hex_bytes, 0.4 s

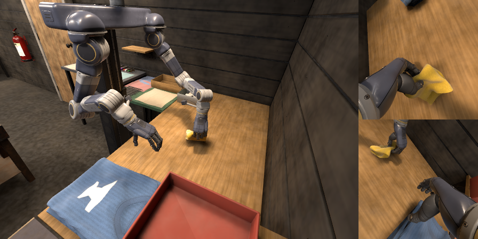R -113 486 526, 0 100 0, 100 0 -3, 80, tips 15 -1 124, 21 94 125, 4 94 125, -13 95 122, -27 92 108. L 131 590 743, 7 92 40, 14 -40 90, 6, tips 17 -39 123, 21 -60 126, 4 -60 125, -13 -56 122, -28 -57 109. Base. Camera 1469, 3 55 83, 100 -5 0

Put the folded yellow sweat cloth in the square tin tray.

80080080080080080029D8008008008008008008008008008008008008008008007EE9ED6CF88B9394C2FFF800800800800800800800800800800800800800800800800800800
